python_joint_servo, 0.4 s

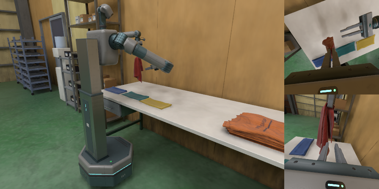R joints 52 39 -66 93 -54 45 -72, 607 -9 1061, 0 95 -30, 100 0 0, 26. L joints 99 33 -89 102 106 -88 -123, 579 108 1201, -8 -15 -99, -19 -97 16, 6. Torso joints 853. Base. Camera -791 -1391 1356, 66 69 -30, 72 -69 -1
right.servo_j([0.904, 0.676, -1.146, 1.620, -0.944, 0.785, -1.260])
right.gripper.move(0.026)
left.servo_j([1.729, 0.584, -1.551, 1.775, 1.846, -1.533, -2.142])
left.gripper.move(0.006)
torso.move(0.853)
base.move(0.000, 0.000, 0.000)

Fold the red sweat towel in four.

right.servo_j([0.916, 0.614, -1.177, 1.606, -0.987, 0.740, -1.222])
right.gripper.move(0.022)
left.servo_j([1.729, 0.584, -1.551, 1.776, 1.846, -1.533, -2.144])
left.gripper.move(0.005)
